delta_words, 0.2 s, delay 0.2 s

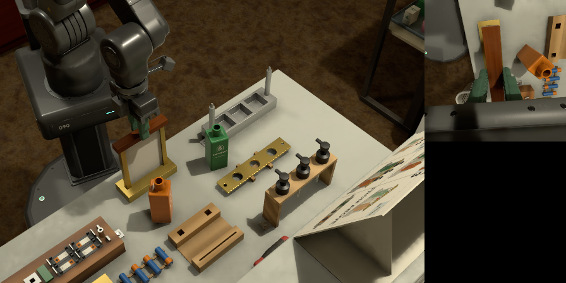R -155 943 822, 4 100 -5, 65 -6 -76, 22. Camera 1128, 0 77 64, 100 0 0

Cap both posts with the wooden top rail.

R down 9 tipaway 0 close 21
